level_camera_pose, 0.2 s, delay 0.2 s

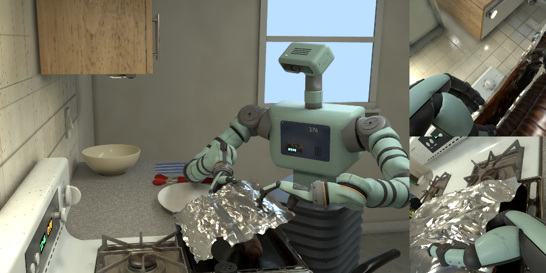R 78 440 1238, 55 23 -80, -75 56 -35, 56, tips 55 5 96, 18 72 105, 3 73 105. L 155 398 1054, -68 72 12, 71 69 -14, 31, tips 12 -16 104, 18 -60 105, 4 -59 105. Camera 562, 0 20 98, 100 -1 0
R519610560555523420425556465056t500500500i500500500m500500500 L539599514432572512571569486031t500500500i500500500m500500500

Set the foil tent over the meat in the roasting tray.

R520613560555524420424556465056t498500501 L539602513433573513571569486029t501499500m500501500
